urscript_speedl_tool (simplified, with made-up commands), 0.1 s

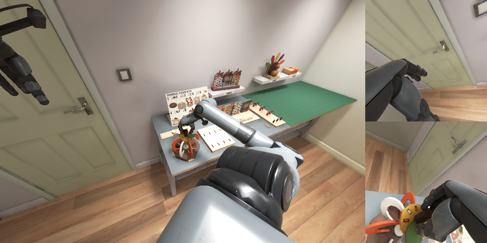R 25 533 526, 1 100 1, -98 1 20, 29, tips 17 24 124, 26 69 125, 6 70 124, -13 40 66. L -390 153 294, 0 100 0, 81 0 -59, 96, tips 17 13 122, 29 -106 123, 6 -107 125, -18 -107 121. Camera 725, 0 65 76, 100 0 0

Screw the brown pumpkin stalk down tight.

right: speedl(in_tool([-0.003, 0.001, -0.006, -0.08, 0.05, -2.00]), a=5)
right: rq_move(180)
right: set_thumb([0.000, 0.000, 0.000])
right: set_index([0.000, 0.000, 0.000])
right: set_middle([0.000, 0.000, 0.000])
right: set_ring([0.000, 0.000, 0.000])
left: speedl(in_tool([0.000, 0.000, 0.000, 0.00, 0.00, 0.00]), a=5)
left: rq_move(0)
left: set_thumb([0.000, 0.000, 0.000])
left: set_index([0.000, 0.000, 0.000])
left: set_middle([0.000, 0.000, 0.000])
left: set_ring([0.000, 0.000, 0.000])
